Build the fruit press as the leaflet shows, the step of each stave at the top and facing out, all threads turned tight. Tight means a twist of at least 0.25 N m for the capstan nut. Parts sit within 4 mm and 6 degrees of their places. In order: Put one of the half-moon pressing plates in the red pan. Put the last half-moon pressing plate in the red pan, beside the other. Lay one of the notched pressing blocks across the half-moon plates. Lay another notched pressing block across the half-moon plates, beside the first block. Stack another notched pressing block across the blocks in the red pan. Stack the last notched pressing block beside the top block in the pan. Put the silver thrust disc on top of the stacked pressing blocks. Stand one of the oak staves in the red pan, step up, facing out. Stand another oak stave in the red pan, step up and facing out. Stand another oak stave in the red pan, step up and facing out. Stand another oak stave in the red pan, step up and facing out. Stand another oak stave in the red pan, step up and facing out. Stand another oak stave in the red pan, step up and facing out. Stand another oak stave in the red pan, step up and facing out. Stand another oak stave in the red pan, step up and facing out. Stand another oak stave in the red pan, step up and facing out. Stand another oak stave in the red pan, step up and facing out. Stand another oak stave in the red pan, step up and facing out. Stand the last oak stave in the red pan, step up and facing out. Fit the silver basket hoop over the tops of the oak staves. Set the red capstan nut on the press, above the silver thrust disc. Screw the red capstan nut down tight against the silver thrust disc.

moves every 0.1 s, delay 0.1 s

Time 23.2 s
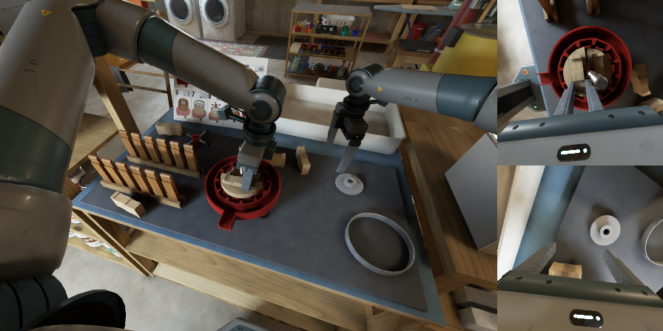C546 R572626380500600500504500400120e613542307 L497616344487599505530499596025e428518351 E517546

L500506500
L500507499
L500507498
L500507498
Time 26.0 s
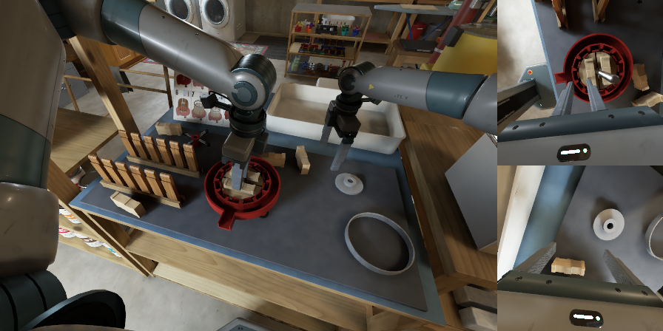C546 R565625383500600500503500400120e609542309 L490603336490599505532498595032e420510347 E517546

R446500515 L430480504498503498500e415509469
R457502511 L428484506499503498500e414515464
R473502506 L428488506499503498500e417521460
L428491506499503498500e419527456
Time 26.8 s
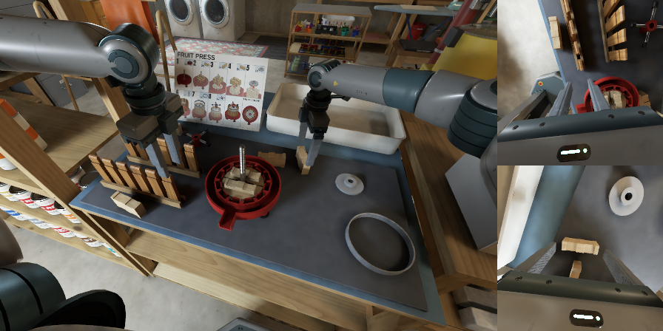C546 R548625388500600500503500400120e594544317 L447596340496600503538499592046e370521323 E517546

L428514498499503499500e446550443
L432521495499503499500
L438530491499503499500
L448540490499502499500
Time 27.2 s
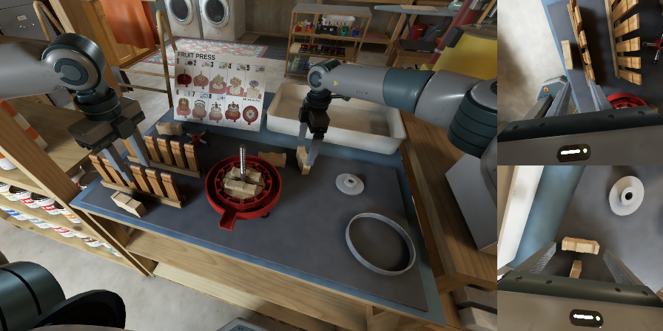C546 R548625388500600500504500400120e594544317 L425601340499600502541499591046e352536304 E517546

L461549490499502499500
L475554492
L489556494
L498547496
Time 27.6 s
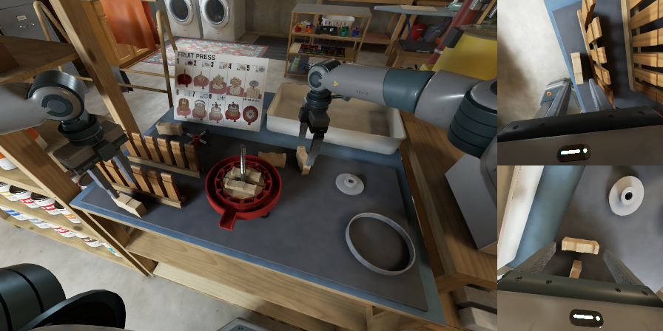C546 R549625388500600500504500400120e594544317 L413616337500600500543500590046e343550290 E517546

L501531497500501500500
hold
hold
hold
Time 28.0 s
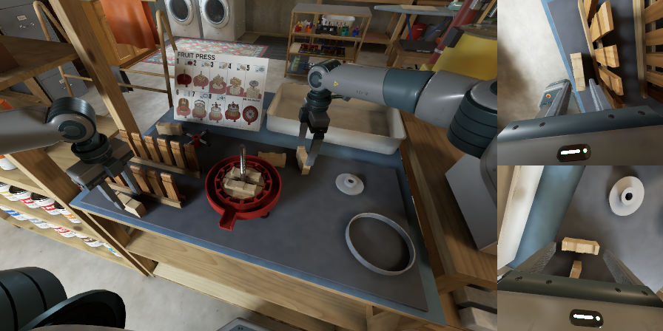C546 R548626388500600500504500400120e594544317 L413626337500600500544500590046e343552289 E517546

L501499499
hold
hold
hold
R502499498 L502498499
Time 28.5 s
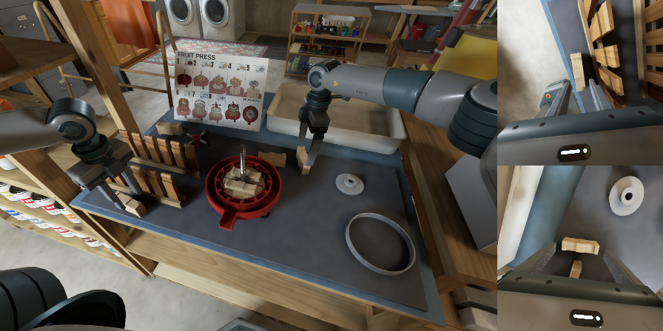C546 R548625388500600500504500400120e594544317 L413626337500600500544500590046e343552289 E517546

hold
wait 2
L501499499
hold
hold
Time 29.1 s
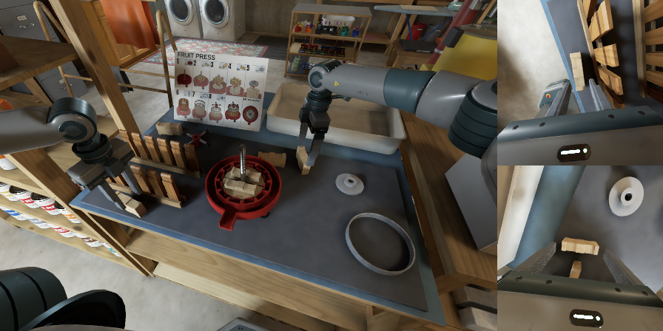C546 R549625388500600500504500400120e594544317 L413626337500600500544500590046e343552290 E517546

R500508499
R500518499500499500500
R499526499
R499527499
R499520498
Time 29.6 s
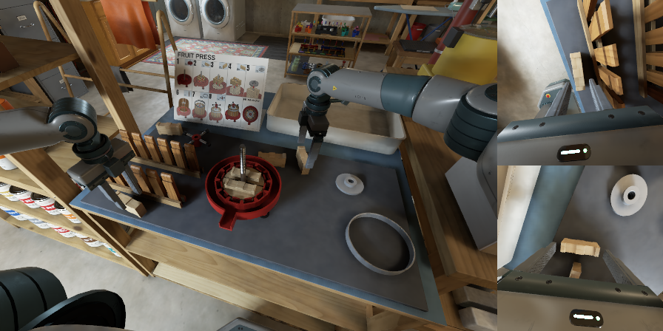C546 R549630388500600500504500400120e594547317 L413626337500600500544500590046e343552290 E517546

hold
hold
hold
hold
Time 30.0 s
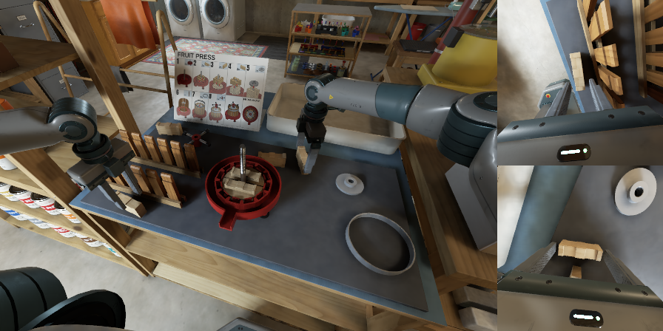C546 R548635388500600500504500400120e593550317 L413626337500600500544500590046e343552290 E517546

R501499499500500500460
R501499499500500500460
R501499499500500500460
R500499499500500500490
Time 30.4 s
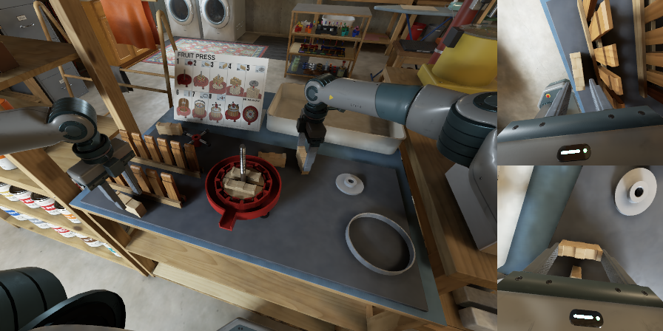C546 R548635388500600500504500400099e593550317 L413626337500600500544500590046e343552290 E517546

R499492498500500500490
R497481496500500500490
R491468491500501500500
R483458482500504500500
R473454473500507500500e500466497
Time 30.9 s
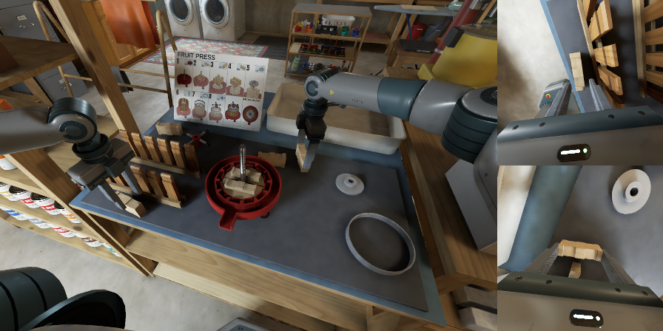C546 R546628386500600500503500400100e594545317 L413626337500600500544500590046e343552289 E517546

R465456464500509500500
R459459459500510500500
R455464455500510500500
R453468453499511500500
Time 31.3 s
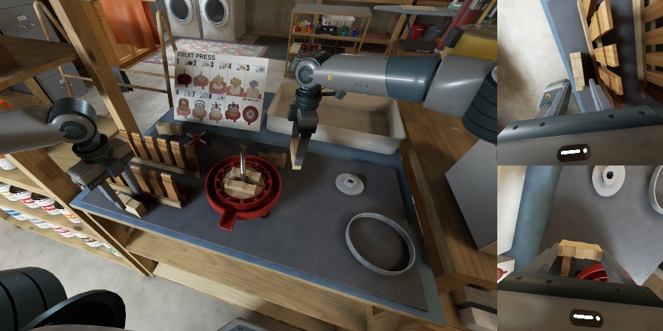C546 R534615375501600501493501400100e594534315 L413626337500600500544500590046e343552290 E517546

R452472452499511500500
R450477452499511501500
R448482452500510501500
R448489456500510501500
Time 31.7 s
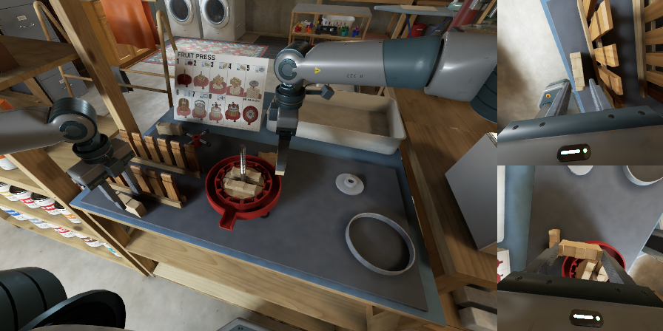C546 R519608361501600500482500402100e590527315 L413626337500600500544500590046e343552290 E517546

R449496463500509500500e465489507
R455505473499508500500e465496508
R465514483499506500500
R477516490
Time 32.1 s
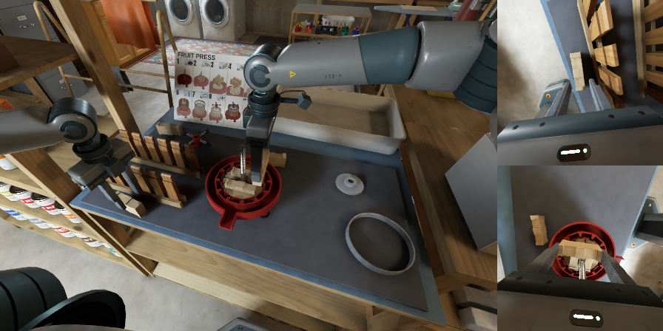C546 R506607352501600500474500404100e583524317 L414626337500600500544500590046e343552290 E517546

R488512495500502501500
hold
R500501498
hold
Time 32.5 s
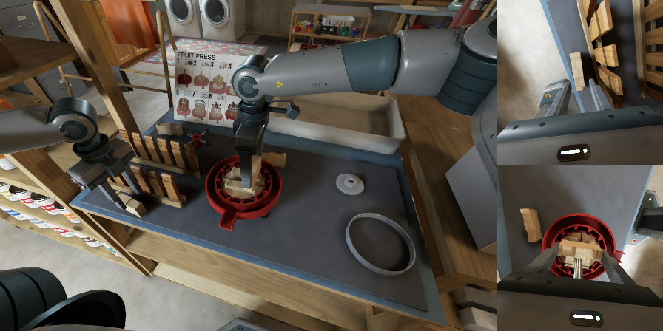C546 R501611350500600500471500404100e578526318 L414626337500600500544500590046e343552290 E517546

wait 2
R500500499
R499502500500501500500
R498504500
R498505500
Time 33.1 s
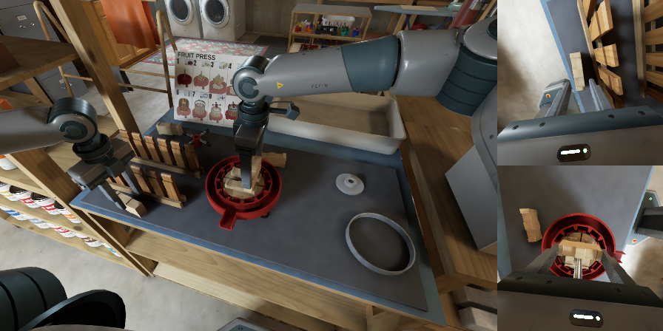C546 R501612350500600500471500404100e578526318 L414626337500600500544500590046e343552290 E517546

R498506499
R499506499
R500507499
hold
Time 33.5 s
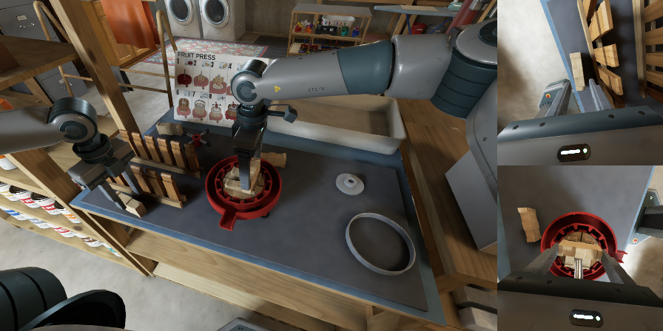C546 R500614351500600500470500404100e577527319 L414626337500600500544500590046e343552290 E517546

hold
hold
R501500498 L500508498
L500517498
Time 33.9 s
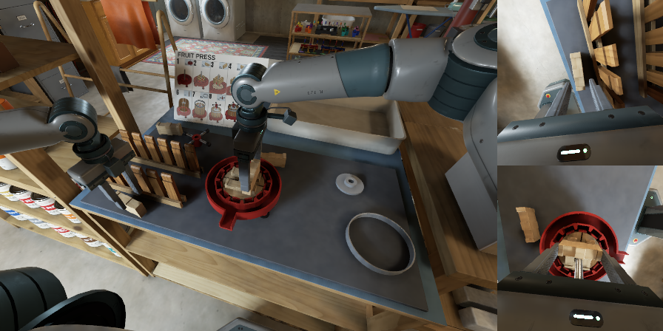C546 R500615351500600500470500404100e577528319 L414626337500600500544500590046e343552290 E517546

L499525498
L499526498
L500520498
R501500499500500500510 L500511499501500500460
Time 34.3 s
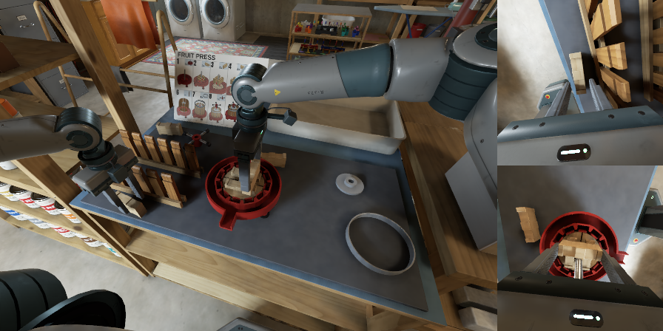C546 R500615351500600500470500404100e577528319 L413633337500600500544500590046e343553290 E517546

R501500499500500500509 L501504499501500501460
L501500499501500500462
L501499499
R500497499 L501497499
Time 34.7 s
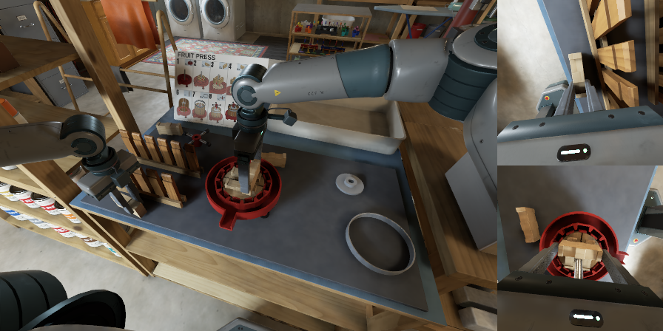C546 R500615351500600500470500404109e577528319 L413635337500600500544500590025e343553291 E517546

R500488498 L500484500
R501477499 L499467501
R503469501 L499448503
R507467505 L501436503
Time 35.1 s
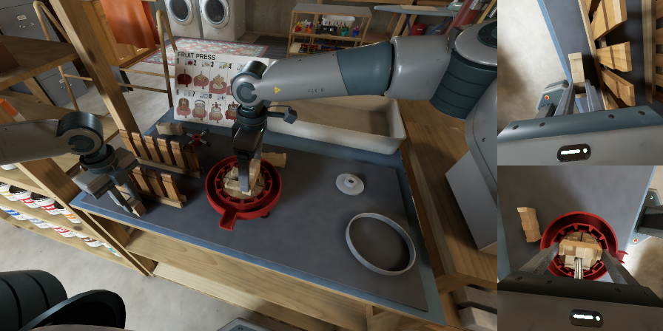C546 R500613351500600500470500404109e577527318 L413632337500600501544499590025e343553289 E517546

R514472515500498500500 L506430504
R522479526500496500500 L512429504
R531491539500493500500 L521434502499505501500
R538502548501491500460 L531441501499511501500
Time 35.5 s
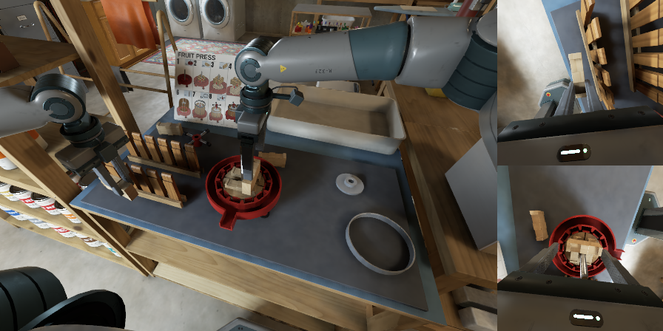C546 R504604355500600500472500404109e579523318 L414612339501600501544499590025e344550291 E517546

R541512553501490500460 L544453499499522501500
R543519555501490499460 L555463498500533501500e530458547
R543524555501490499478 L564476499500541500500e539457552
R542527556501491499500 L569486500500545500500e546458555
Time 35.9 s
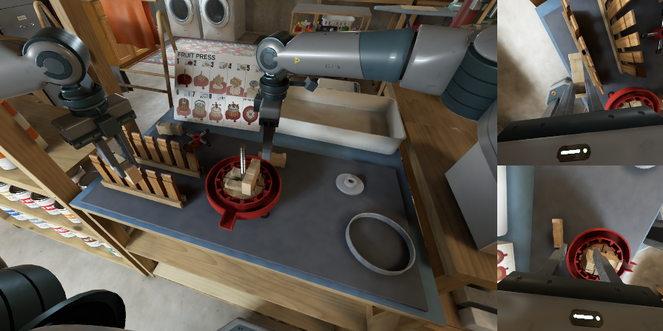C546 R516607372500600500483500401046e582531319 L428595339499600500564500577025e353536307 E517546

R541529555501493500500 L572497502500547500500e552465557
R539530555 L573505505500548499500e557471556
R536531552 L573513508499548499500
R532529546 L571518510499548499500
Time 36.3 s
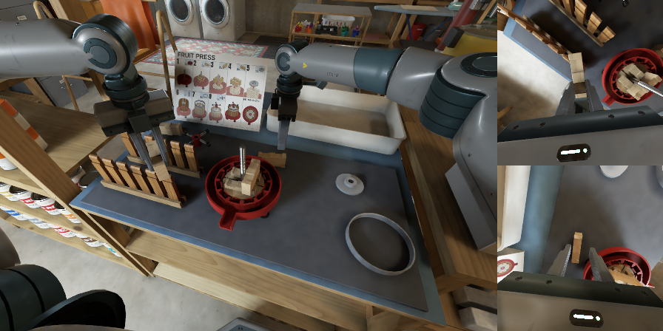C546 R528616390500600499490499401046e577541321 L449594340499600501593501537025e370525324 E517546

R523520532 L570523511500548499500
L568526513500546499500
R505503506 L564529513500537499500e562509542
L558530512500526499500e557510535
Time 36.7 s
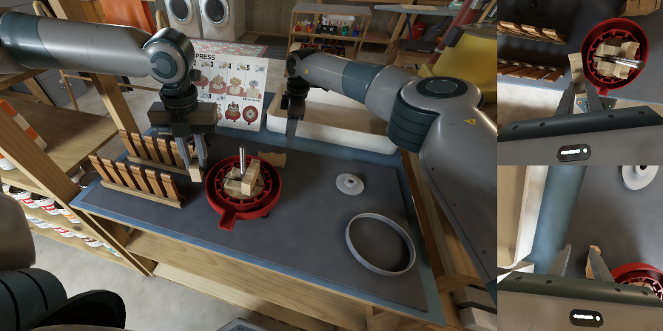C546 R535623399500600499490499400046e571546322 L467600343499600500600501493025e384524336 E517546

L546529510501515499500
L533527508
L519519505
L509511502
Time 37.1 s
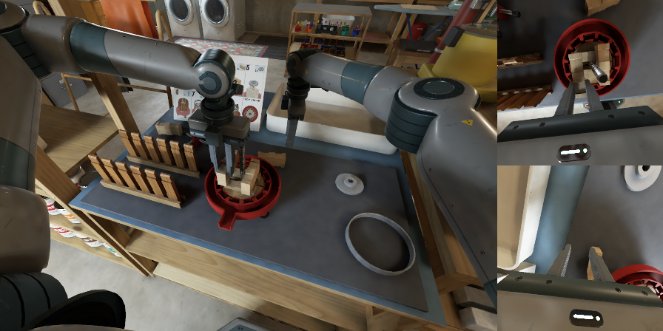C546 R535623400500600500490500400046e570547322 L484609347499600500595501470025e401528346 E517546

hold
hold
hold
L501499499
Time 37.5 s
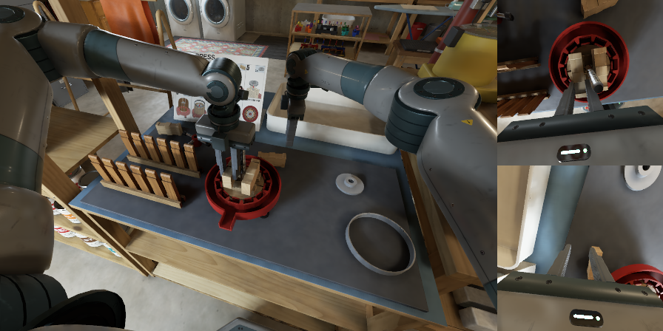C546 R535623400500600500490501400046e571547322 L485612348500600500595500470025e402528347 E517546

hold
L502500499500499500500
L504502500
L505504500500498500500
L504506500
L502506499
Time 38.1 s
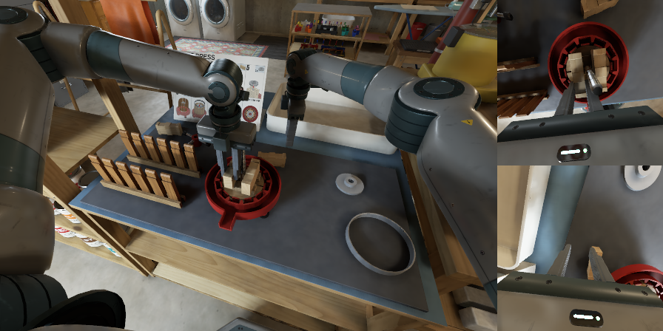C546 R535623400500600500490500400046e571547322 L486613348500600500596500471025e403529347 E517546

L501507499
L501506499
L501504499
hold
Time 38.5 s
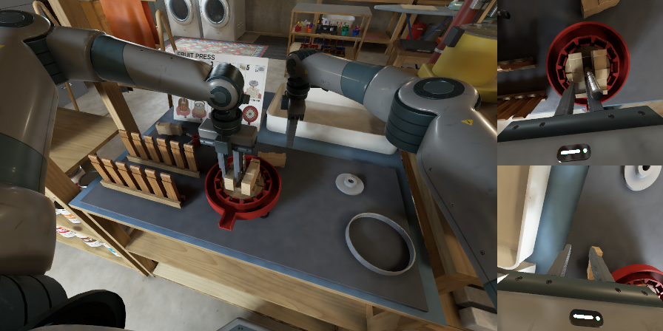C546 R535623400500600500490500400046e571547322 L486615348500600500596500472025e404531348 E517546

hold
L500500499500500500510
hold
hold
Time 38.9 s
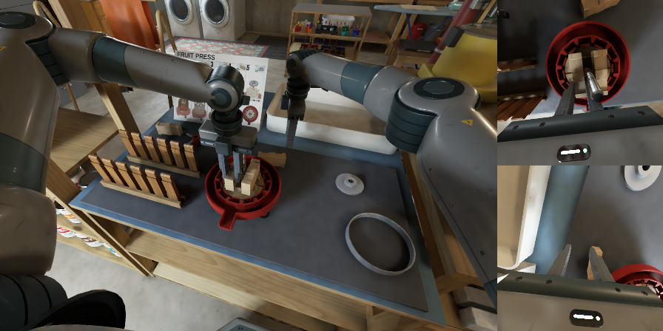C546 R535623400500600500490501400046e571547322 L486615348500600500596500472035e404531348 E517546

L501492498
L501481498
L499472497
L497469495
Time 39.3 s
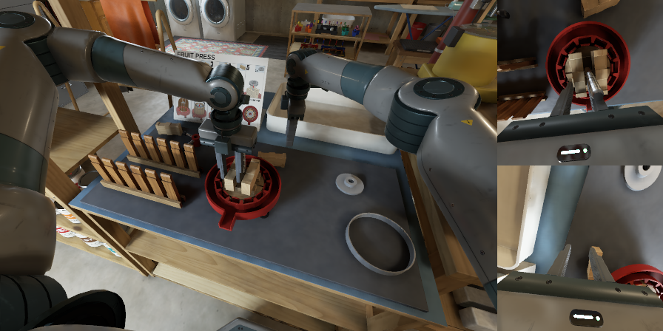C546 R535623400500600500490500400046e571547322 L486614348500600500596500472035e403530347 E517546

L490471494e488484491
L482474496
L472478505
L464482517
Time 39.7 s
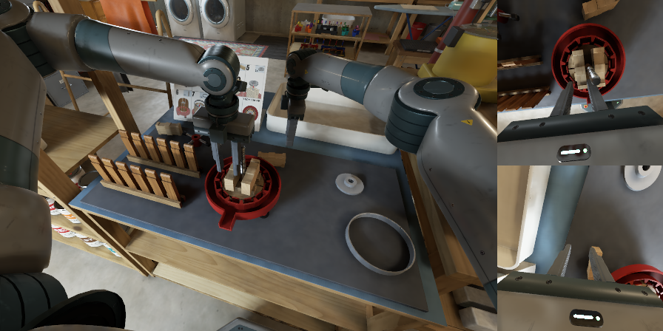C546 R535623400500600500490500400046e570547322 L483604347500600500596500472035e398524344 E517546

L458487532500498500500
L455492545500495500500
L455497553500486500500e471510485
L455501557500475501500e478507488
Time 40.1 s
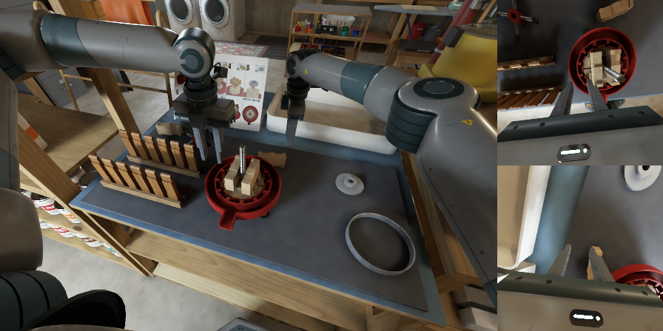C546 R535623400500600500490501400046e571547322 L472601355500600500596500473035e389526339 E517546

R496500491 L457503559500466501500
R487501478 L458505560500460501500
R479504466500499500500 L459507561501458501500
R474507460 L459510562501457501500
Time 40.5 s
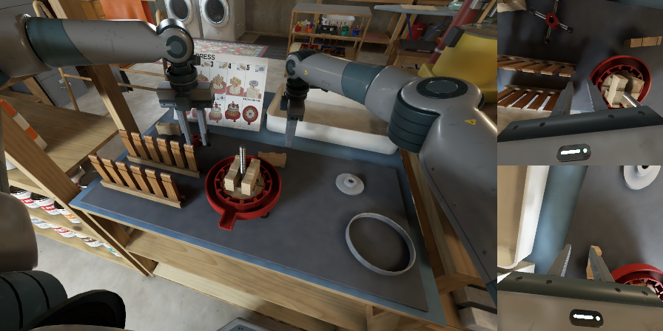C546 R534623398500600501490501400046e572546322 L459601373500600499600500503035e383529336 E517546

R478506466 L460513562501457501500
R486504478 L461516562501457501511e509509508
L462520561501458501500e513510511
L463522560501458501500e518510514
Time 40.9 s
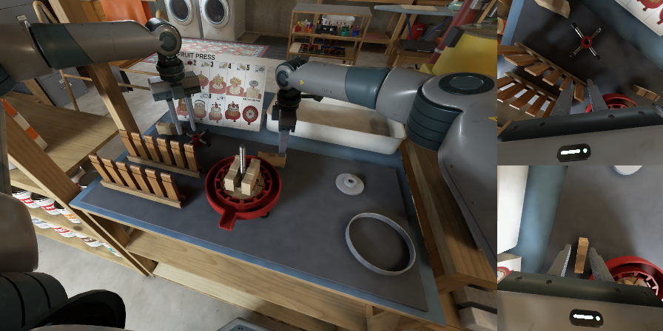C546 R527625388501600501491501400046e579544321 L445606395501600498586500552046e383532337 E517546

L464526559501457501500
L464529558502457501500
L465531557502457501500
L465532557502457501500
